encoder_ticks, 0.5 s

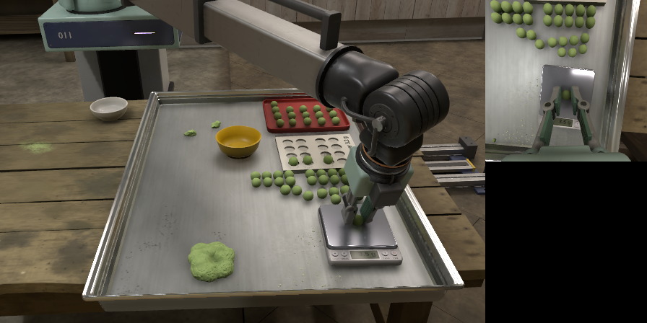R joints -33 87 276 270 9 -106 -152, 815 533 44, -36 -4 -93, -10 99 -1, 17. Torso joints 253. Camera 1375 340 494, -85 3 -53, 4 100 -2
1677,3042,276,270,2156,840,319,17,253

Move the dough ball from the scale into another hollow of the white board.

1676,3048,275,269,2156,834,321,15,254
